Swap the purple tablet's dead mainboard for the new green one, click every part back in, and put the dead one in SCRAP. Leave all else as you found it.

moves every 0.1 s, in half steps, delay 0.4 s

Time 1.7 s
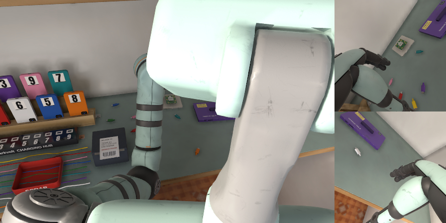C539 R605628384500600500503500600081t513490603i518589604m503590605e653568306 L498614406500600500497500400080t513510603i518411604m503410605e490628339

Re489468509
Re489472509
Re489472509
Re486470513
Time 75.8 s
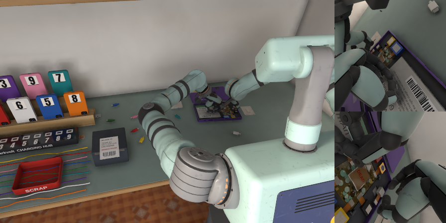C539 R587664470545589507484500599006t514526591i515553592m505536562e631580431 L559667460501600500401501490000t515469589i516452589m505464560e493624401

R501502498
hold
hold
hold
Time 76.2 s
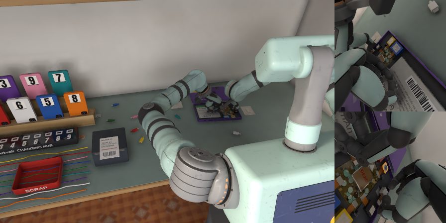C539 R587665470545589507484500599006t514526591i515553592m505536562e630581432 L559667460501600500401501490000t515469589i516452589m505464560e493624401

Rt500505500i500495500
hold
R500498500i500495500
Ri500500499
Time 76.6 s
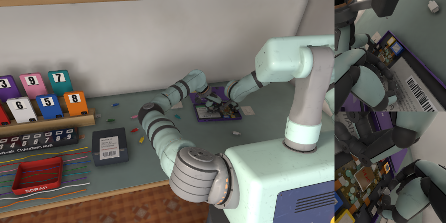C539 R587666470545589507484500599006t514526590i515553592m505536562e630581432 L559667460501600500401501490000t515469589i516452589m505464560e493624401

Rt501500499i501497498
Rt501503498i501494497m500500498
Rt502505497i502491496m500500497
Rt501506497
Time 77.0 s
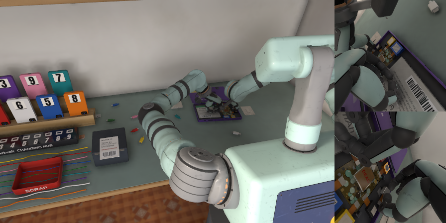C539 R587666470545589507484500599001t514529591i515550593m505536562e630581432 L559667460501600500401501490000t515469589i516452589m505464560e493624401

Rt501508496m500500497
R502496499
Rm500500497
R500492500
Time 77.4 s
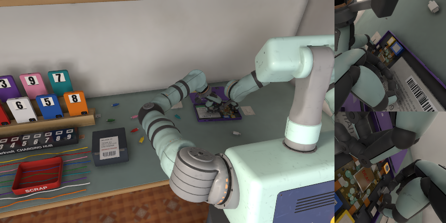C539 R587666470545589507484500599001t515529590i516549592m505537560e630581432 L559667460501600500401501490000t515469589i516452589m505464560e493624401

R500488500
R501486498m500500498
R501484498
R500484500
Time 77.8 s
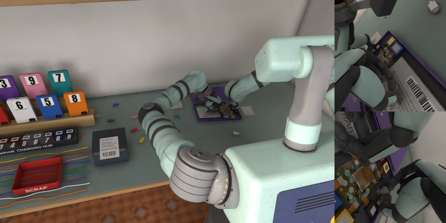C539 R587665470545589507484500599001t515529590i516549592m505537557e630581432 L559667460501600500401501490000t515469589i516452589m505464560e493624401

R500486500m500501498
R501490498
hold
hold
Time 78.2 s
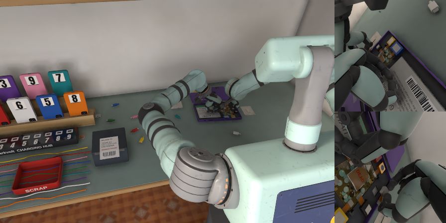C539 R587663470545589507484500599001t515529590i516549592m505537555e631579431 L559667460501600500401501490000t515469589i516452589m505464560e493624401

hold
R501498502501502504500
R502496507502504509500
R505496512501504513500
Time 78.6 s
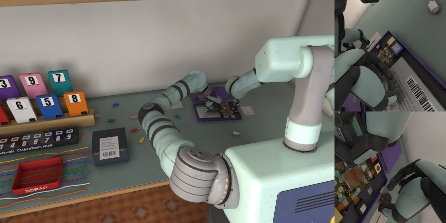C539 R587661470545589507484500599002t515529590i516549592m505538553e631578431 L559667460501600500401501490000t515469589i516452589m505464560e493624401

R506496514500504515500
R505498512500504515500
R505498512502504515500
R507498512502506515500
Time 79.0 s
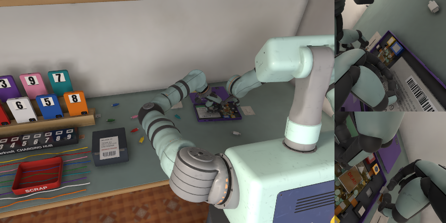C539 R587661472540591506486499599002t515529590i516549592m505538553e634579431 L559667460501600500401501490000t515469589i516452589m505464560e493624401

R507496512500506515500
R504496514500504515500
R504498514500504515500
R507498512500504515500
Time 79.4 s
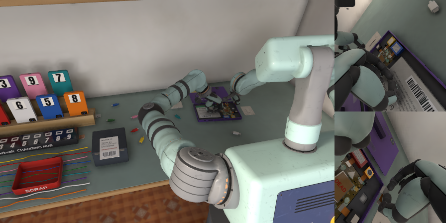C539 R588661475530595506490497599002t515529590i516549592m505538553e639580431 L559667460501600500401501490000t515469589i516452589m505464560e493624401

R507496512502504515500
R505496512502504515500
R505498512500506515500
R507498512500506515500
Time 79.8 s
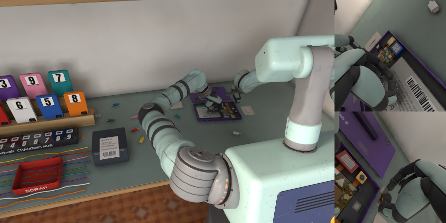C539 R589661478519598504494497600002t515529590i516549592m505538553e644582431 L559667460501600500401501490000t515469589i516452589m505464560e493624401

R505498512500504515500
R505498512500504515500
R505498512500504515500e511504499
R505498512502504515500e513508499
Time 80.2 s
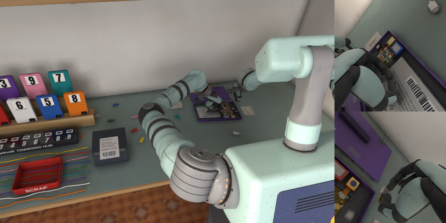C539 R590661481508600504499496600002t515529590i516549592m505538553e649583431 L559667460501600500401501490000t515469589i516452589m505464560e493624401

R505496512502506515500e515512500
R506498514500506515500
R505498512500504515500
R505498512500504515500
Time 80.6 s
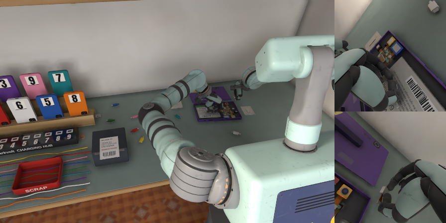C539 R590661484497600504502496600002t515529590i516549592m505538553e653584431 L559667460501600500401501490000t515469589i516452589m505464560e493624401

R505498512500504515500
R505498512500506515500
R505498512502506515500t502508497
R505498512502504515500
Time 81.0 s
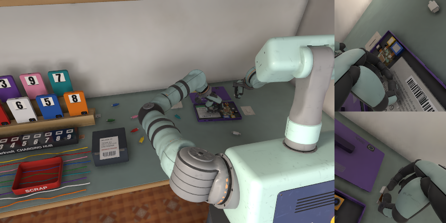C539 R591661487486599504506496600002t515529590i516549592m505538553e656586430 L559667460501600500401501490000t515469589i516452589m505464560e493624401

R507498512500504515500
R507498512500504515500
R505498512500504515500
hold
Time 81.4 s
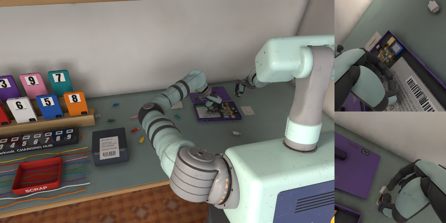C539 R592661490475597506510497599002t515529591i516549592m505538553e660589430 L559667460501600500401501490000t515469589i516452589m505464560e493624401

R500498500501502502500
hold
hold
hold
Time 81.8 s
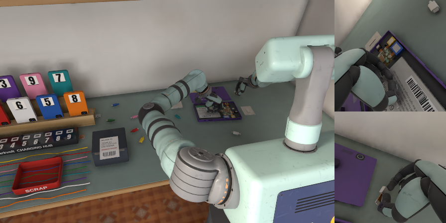C539 R592661492467594506513499599002t515529591i516549592m505538553e662591430 L559667460501600500401501490000t515469589i516452589m505464560e493624401

hold
R498498499
hold
R499498498
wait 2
R501498504500502506500
R504498509501504513500
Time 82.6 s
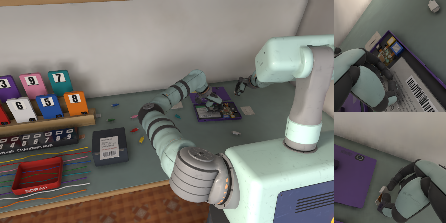C539 R592661492467594507514498599002t515529591i516549592m505538553e662591430 L559667460501600500401501490000t515469589i516452589m505464560e493624401

R507498512500504515500
R505498512500504515500
R503498511500504515500
R505498512500506515500
R505498512500506515500
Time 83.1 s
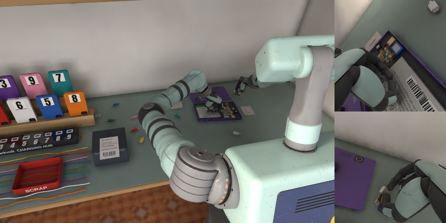C539 R593662494461592507516499599002t515529591i516549592m505538553e664593429 L559667460501600500401501490000t515469589i516452589m505464560e493624401

R505498512502504515500t501508495
R505498512502504515500
R505500512500506515500
R503500511500506515500t501507496i500494497
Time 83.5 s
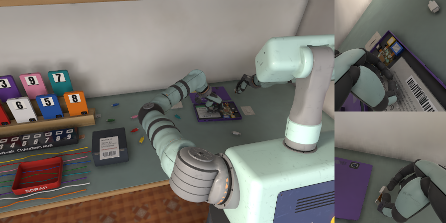C539 R593662497452587508520501598002t515529591i516549592m505538553e666595429 L559667460501600500401501490000t515469589i516452589m505464560e493624401

R503500511500504515500t501506497i500495498
R505498512502504515500t501504498i500497499e499510502
R505498512502506515500t499501500i500497499e499512502
R503498511500504515500t499501500i500497499
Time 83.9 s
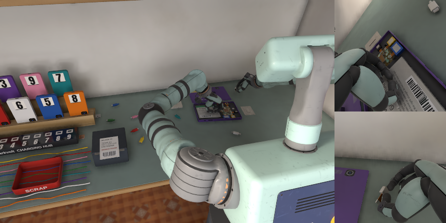C539 R594662500441580511523504597002t515529591i516549592m505538553e668598429 L559667460501600500401501490000t515469589i516452589m505464560e493624401

R504498509499504512500t499501502i500497501m500499509
Rt499502502
Rt499503502
Rt499500500 L499498498
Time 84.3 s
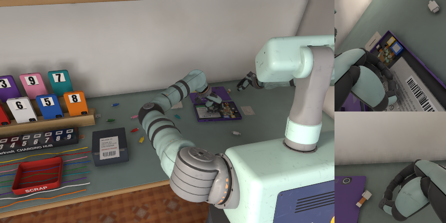C539 R595661503434574513526506596000t516533589i516544590m505538553e669601428 L559667460501600500401501490000t515469589i516452589m505464560e493624401

Rt501503498i501496497
Rt501505497i501494496m500500497
Ri501494496
hold
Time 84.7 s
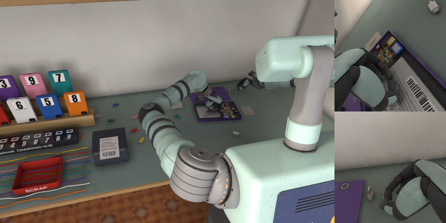C539 R595662504431571514527507596000t514534591i516544592m506536562e669601428 L559667460501600500401501490000t515469589i516452589m505464560e493624401

Ri501495497m500500498
R499486498t501503498i501498498
R499470498t500498499i500504500m500500501
R499468498502494499500t500493500i499509501
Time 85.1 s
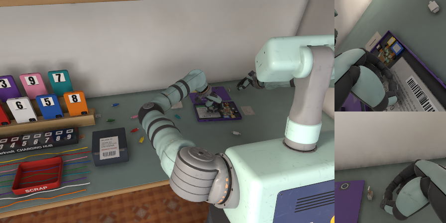C539 R595662504431571514527507596000t515534590i516542591m506536559e670601428 L559667460501600500401501490000t515470589i516451590m505464560e492624401

R498478499504486495500t500492500i499510500m500500504
R496488501506482493500i499507500
R494494498507482491500
R494498498507480491500
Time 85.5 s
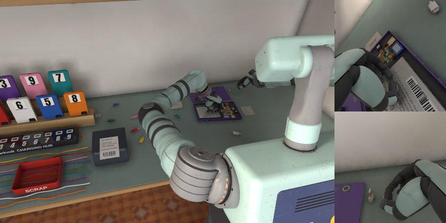C539 R595658504431572514526507596000t515533590i516545591m506536559e670598428 L559667460501600500401501490000t515470589i516451590m505464560e492624401

R496498499507480491500t500501500i500499500
R496498499507480491500
R496498499507480491500
R494496498507480491500
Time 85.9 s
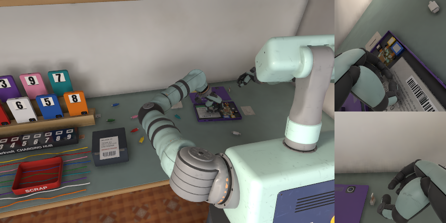C539 R594656504434575508514502599006t515526590i515553591m506536562e668595428 L559667460501600500401501490000t515470590i516451590m505464560e492624401

R494496498507480491500
R495500496507480491500
R495500496509480492500
R494496498509480492500
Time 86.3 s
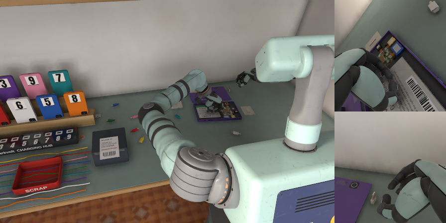C539 R594656505438579501496496600004t515527590i515552591m506536562e664591429 L559667460501600500401501490000t515470590i516451590m505464560e492624401

R494496498507480491500
R496498499507480491500
R494498498507478491500
R494496498506478493500
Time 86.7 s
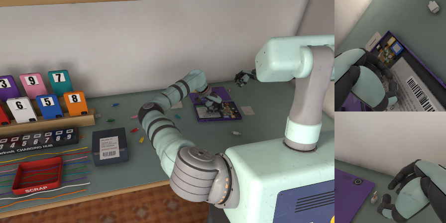C539 R593657505443582497483492598004t515527590i515552591m506536562e667599429 L559667460501600500401501490001t514470590i516451590m505464560e492624401

R494498498509480492500
R494498498509482492500
R494496498507480491500
R494496498507480491500
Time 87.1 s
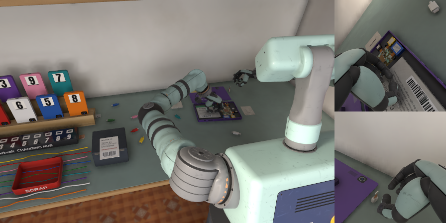C539 R592657505449586492467489594004t515527590i515552591m506536562e667606430 L559667460501600500401501490001t514470590i516451590m505464560e492624401

R494496498507480491500
R494498498506480493500
R496496499506480493500
R494496498507480491500
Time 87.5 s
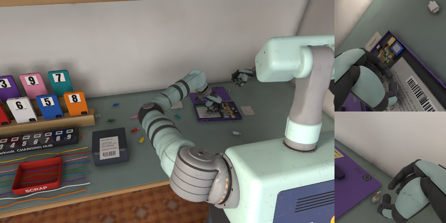C539 R592657506456589490452486587004t515527590i515552591m506536562e665610431 L559667460501600500401501490001t514470590i516451590m505464560e492624401

R494498498507480491500
R494498498509480492500
R496496499509480492500
R494496498507480491500
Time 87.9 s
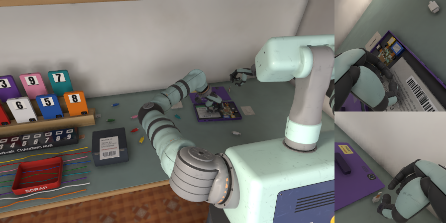C539 R591657506463592488439485578004t515527590i515552591m506536562e661612432 L559667460501600500401501490001t514470590i516451590m505464560e492624401

R494496498507482491500
R494498498507482491500
R494496498507480491500
R494496498507480491500
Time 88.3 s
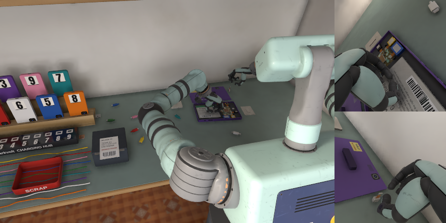C539 R590657506470595488427485566004t515527590i515552591m506536562e656614434 L559667460501600500401501490001t514470590i516451590m505464560e492624401

R495498496507480491500
R495498496507480491500
R495496496507480491500
R495496496507480491500
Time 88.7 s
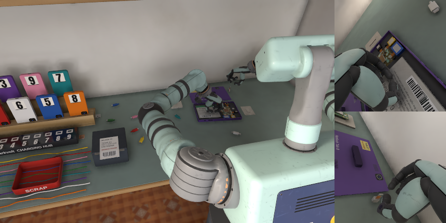C539 R589657507478597489417487554004t515527590i515552591m506536562e650614435 L559667460501600500401501490001t514470590i516451590m505464560e492624401

R495496496509480492500
R495498496509480492500
R497498497507480491500
R495496495507482491500
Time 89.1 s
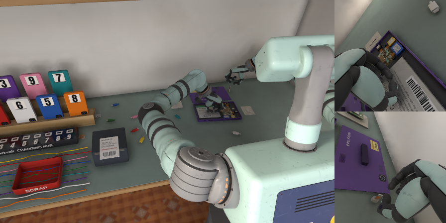C539 R589657507485599491409490540004t515527590i515552591m506536562e643614436 L559667460501600500401501490001t514470590i516451590m505464560e492624401

R495498490507484491500
R498498487506484493500e441492496
R499496487504488495500e452494494
R499504487e476500497
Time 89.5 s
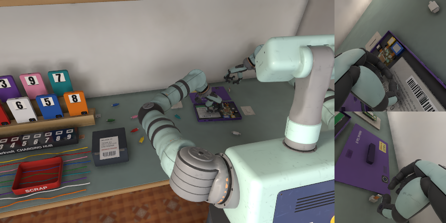C539 R588658508492600494403494525004t515527590i515552591m506536562e633613436 L559667460501600500401501490001t514470590i516451590m505464560e492624401

R501516488501498498500e488510499
R501512488502498499500 L501500498
Re498506501
R501498490
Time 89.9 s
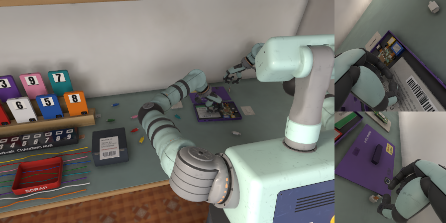C539 R587658507497600497401497515004t515527590i515552591m506536562e624611436 L559667460501600500401501490001t514470590i515451590m505464560e492624402

hold
R501498490500500500500i500499500
R502496494507496498500e540510505
R502500494516490496500t500499500
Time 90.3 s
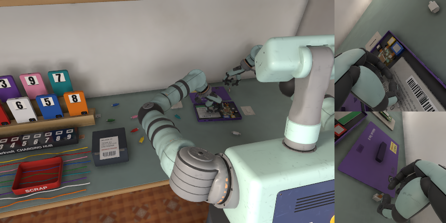C539 R587660507498600498401498514004t515527590i515552591m506536562e623612435 L559667460501600500401501490001t514471590i515451591m505464560e493624401

R504502493520490495500t500501500i500499500
R502500492521494498500t500504499i500496499m500500499
R500502492521496500500t500500501i499500500
R500506494516498501500t500500501m500500501
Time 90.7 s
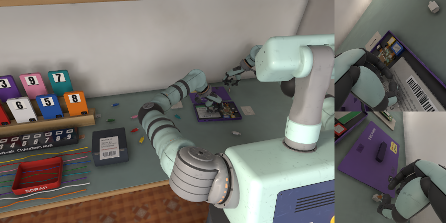C539 R587661507499600502401499511004t515527590i515551591m506536562e632613436 L559667460501600500401501490001t514471590i515450591m505464560e493624401

R499506496510500501500i500502501
R499506496
R499504496
hold
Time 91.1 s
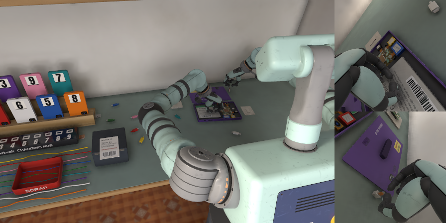C539 R588662507500599517400499507002t515529590i515550591m506536561e645615436 L559667460501600500401501490001t514471590i515451590m505464560e493624401

R499498498
hold
hold
R501496496
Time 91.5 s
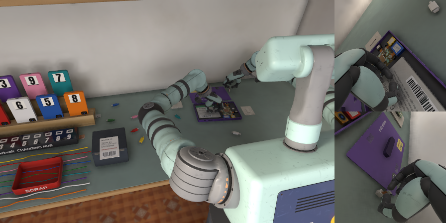C539 R588664507500598520400499507003t515528591i515551592m506536563e646616435 L559667460501600500401501490001t514471590i515451590m505464560e493624401

hold
Rt500504500i500496500
Rt500505500i500495500
Rt500505500i501495500
Rt500504500i501495500
Rt500503500i501495500
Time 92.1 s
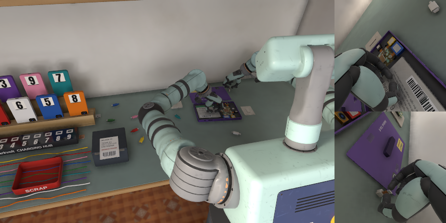C539 R588664507500598520400499507003t515528591i515551592m506536563e646616435 L559667460501600500401501490001t514471590i515451590m505464560e493624401

Rt500499499i500499499
Rt500502498i500498498m500500499
Rt501505496i501496496m500500497
hold
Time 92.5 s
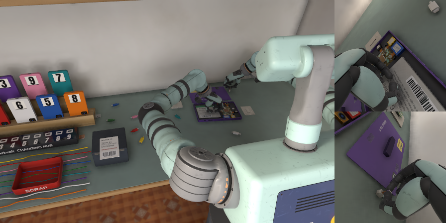C539 R588664507500598520400499507000t515533591i516545592m506536563e646616435 L559667460501600500401501490001t514471590i515451590m505464560e493624401

Ri501495498m500500497
Ri500496498m500500497
hold
Rm500500497
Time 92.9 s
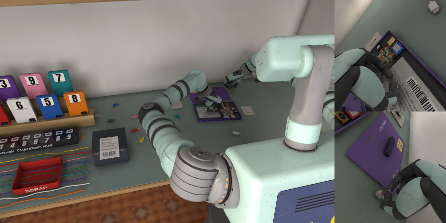C539 R587664507500598520400499507000t515534590i516544591m506537561e646616435 L559667460501600500401501490001t514471590i515451590m505464560e493624401

R502496494
hold
Rm500500498
hold
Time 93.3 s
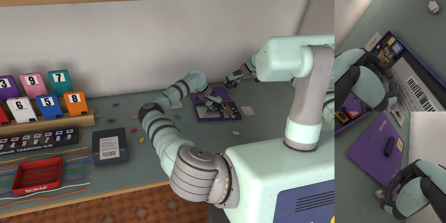C539 R587664507500598520400499507000t515534589i516544591m506537558e646616435 L559667460501600500401501490001t514471590i515451590m505464560e493624401

hold
R499494496m500501498
R499490496
R501486496502502501500
R503484497502506501500
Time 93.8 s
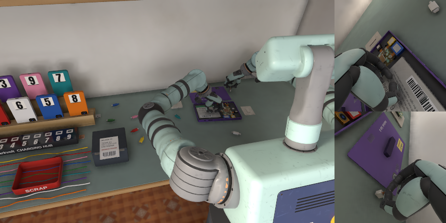C539 R588664507500598520400499507000t515534589i516544591m506537555e646616435 L559667460501600500401501490001t514471590i515451590m505464560e493624401

R505488495503516503500
R508494494507524506500
R510498493507526506500
R510498493507528506500
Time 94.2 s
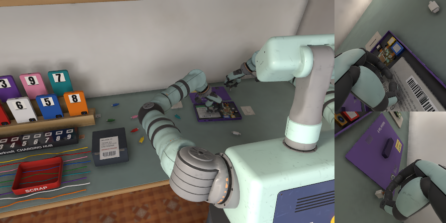C539 R588662507500598521400498509000t515534589i516544591m506538553e648615435 L559667460501600500401501490001t514471590i515451590m505464560e493624401

R508498494509530507500
R508498494509528507500
R509496492507528506500
R510496493507530506500
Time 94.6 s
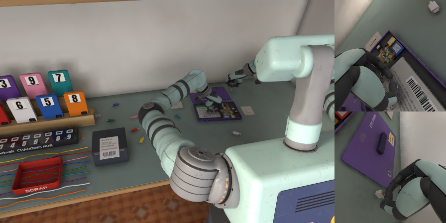C539 R590661506501597525404493528000t515534589i516544591m506538553e657614433 L559667460501600500401501490001t514471590i515451590m505464560e493624401

R510498493507530506500
R508498494509528507500
R508498494509528507500
R508498494507530506500
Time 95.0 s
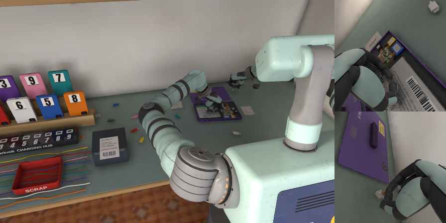C539 R592661506502595530413487548000t515534589i516544591m506538553e663610431 L559667460501600500401501490001t514471590i515451590m505464560e493624401

R508496494507530506500
R508498494509530507500
R508498494509530507500
R508498494509530507500
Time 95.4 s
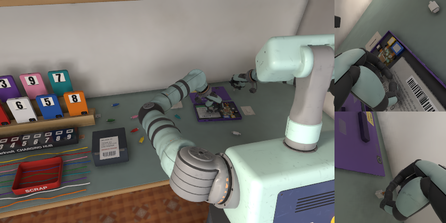C539 R594661505505594535426479565000t515534589i516544591m506538553e667610430 L559667460501600500401501490001t514471590i515451590m505464560e493624401

R508498494509530507500
R508496494507530506500e491514504
R508496494507530506500e488512505
R507496496509530507500
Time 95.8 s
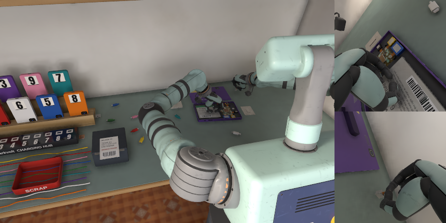C539 R596662504508592539444472578000t515534589i516544591m506538553e668614429 L559667460501600500401501490001t514471590i515451590m505464560e493624401

R507498496509530507500
R508498494509530507500
R508498494509528507500
R508498494507528504500
